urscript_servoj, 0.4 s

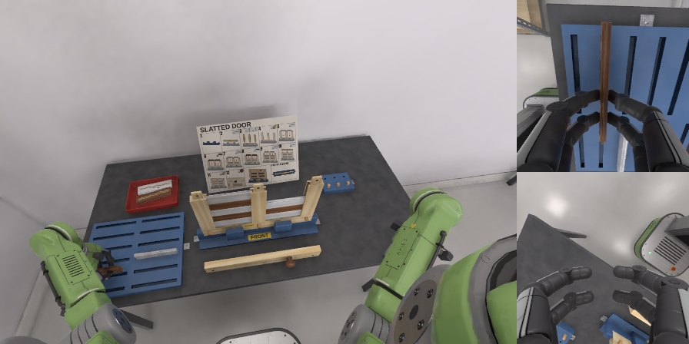R joints 46 -25 50 86 120 139 -47, 300 -462 919, -5 -11 -99, -58 82 -6, 25, tips 18 -20 131, 18 20 131, -18 20 130, -18 -20 131. L joints 38 3 28 58 146 108 -72, 426 462 797, 1 0 -100, 100 0 1, 4, tips 18 11 146, 18 -9 146, -18 -9 146, -18 11 146. Torso joints 796. Base. Head -9 52. Camera 107 -10 1636, 61 -9 -78, -15 -99 0
servoj([0.7982, -0.4316, 0.8751, 1.4952, 2.0884, 2.4336, -0.8130]) # right
rq_move(205) # right
set_thumb([0.018, -0.020, 0.131]) # right
set_index([0.018, 0.020, 0.131]) # right
set_middle([-0.018, 0.020, 0.130]) # right
set_ring([-0.018, -0.020, 0.131]) # right
servoj([0.6564, 0.0585, 0.4853, 1.0154, 2.5433, 1.8837, -1.2585]) # left
rq_move(246) # left
set_thumb([0.018, 0.011, 0.146]) # left
set_index([0.018, -0.009, 0.146]) # left
set_middle([-0.018, -0.009, 0.146]) # left
set_ring([-0.018, 0.011, 0.146]) # left
set_torso([0.796])
set_base([0.000, 0.000, 0.0000])
set_head([-0.1497, 0.8999])

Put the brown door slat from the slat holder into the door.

servoj([0.7979, -0.4307, 0.8747, 1.4943, 2.0886, 2.4335, -0.8127]) # right
set_thumb([0.018, -0.021, 0.130]) # right
set_middle([-0.018, 0.019, 0.131]) # right
servoj([0.5422, -0.0801, 0.7104, 1.1497, 2.3538, 2.2243, -1.3330]) # left
rq_move(255) # left
set_thumb([0.018, -0.003, 0.139]) # left
set_index([0.018, 0.011, 0.136]) # left
set_middle([-0.018, 0.013, 0.135]) # left
set_ring([-0.018, -0.011, 0.135]) # left
set_base([0.000, 0.000, -0.0002])
